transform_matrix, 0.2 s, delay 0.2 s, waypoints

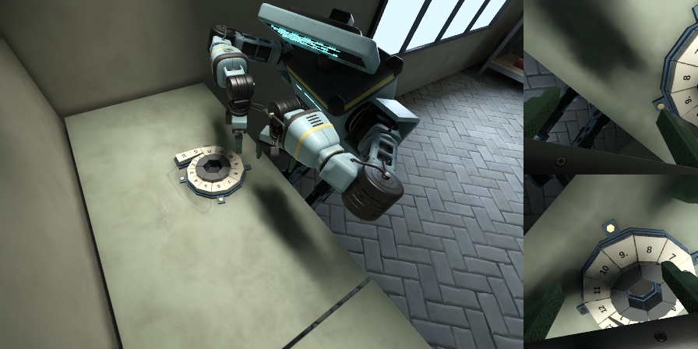R 440 0 151, 1 1 -100, 39 92 1, 110. L 370 149 152, 0 0 -100, 61 -79 1, 110. Base. Camera 696 607 768, -33 -54 -78, -90 43 8
right matrix: -0.923 0.385 0.008 0.440 0.385 0.923 0.008 0.000 -0.004 0.010 -1.000 0.151; gripper: 0.110
left matrix: 0.795 0.607 0.004 0.370 0.607 -0.795 -0.004 0.149 0.001 0.005 -1.000 0.152; gripper: 0.110
base: 0.000 0.000 0.000

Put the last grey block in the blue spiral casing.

right matrix: -0.923 0.385 0.001 0.338 0.385 0.923 0.004 -0.040 0.001 0.004 -1.000 0.151
left matrix: 0.792 0.610 0.000 0.370 0.610 -0.792 -0.017 0.149 -0.010 0.014 -1.000 0.152
